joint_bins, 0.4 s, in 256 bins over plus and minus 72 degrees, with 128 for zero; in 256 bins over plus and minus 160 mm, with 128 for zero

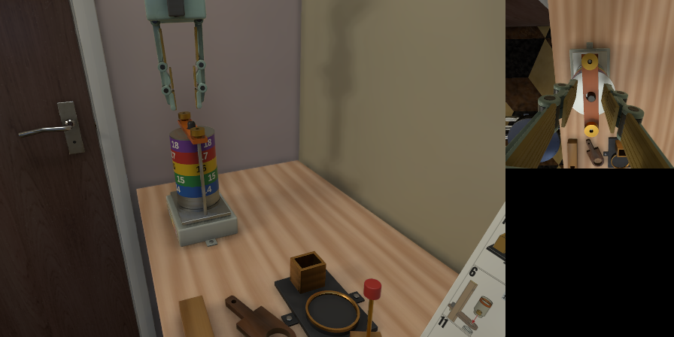R joints -57 48 75 0 58 -25, 541 776 1112, 0 -1 -100, 99 -15 0, 44. Torso joints 236. Camera 408 -43 1273, 31 87 -39, 94 -35 -3

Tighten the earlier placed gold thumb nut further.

127 131 121 128 131 65 63 128
